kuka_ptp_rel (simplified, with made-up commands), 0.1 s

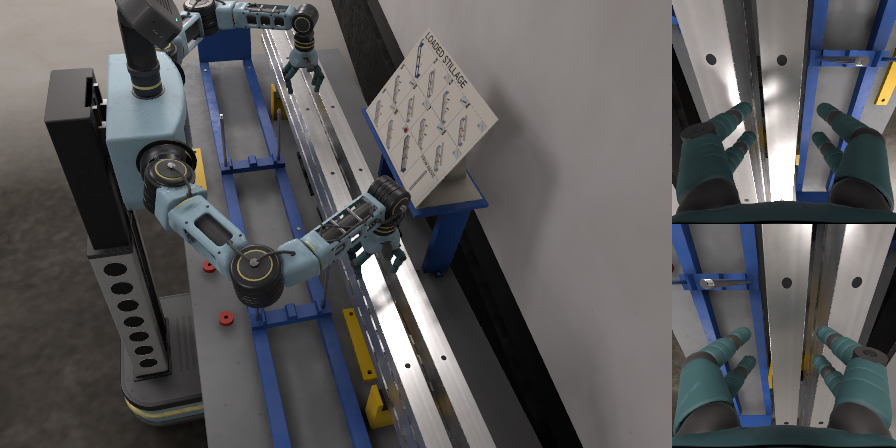R joints 78 65 -70 93 85 -99 26, 492 -363 290, 0 0 -100, 100 1 0, 68, tips 19 -42 131, 19 42 131, -19 42 131, -19 -41 131. L joints 82 67 -76 95 87 -97 28, 486 367 288, 0 0 -100, -100 -1 0, 67, tips 19 42 131, 19 -41 131, -19 -41 131, -19 42 131. Torso joints 738. Base. Camera 136 -1065 1265, 23 64 -74, 96 -25 8

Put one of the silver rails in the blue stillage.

R: PTP_REL {A1 -1.56, A2 -0.08, A3 -0.66, A4 -0.22, A5 -0.78, A6 2.05, A7 -0.18}
R: GRIP(68.2)
L: PTP_REL {A1 -1.56, A2 -0.09, A3 -0.71, A4 -0.21, A5 -0.79, A6 2.10, A7 -0.16}
L: GRIP(67.7)
